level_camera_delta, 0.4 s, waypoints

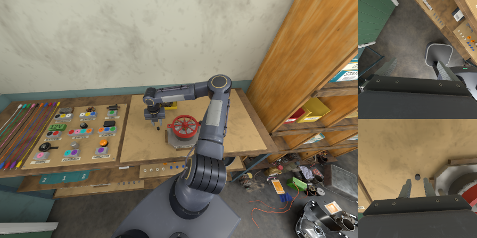R -133 655 473, 0 100 1, 100 0 9, 32. L -563 413 -114, 0 100 0, 73 0 68, 110. Base. Head -43 52. Camera 740, 0 79 61, 100 0 0

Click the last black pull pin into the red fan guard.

R500543499 L500500500500500500500 B500500500
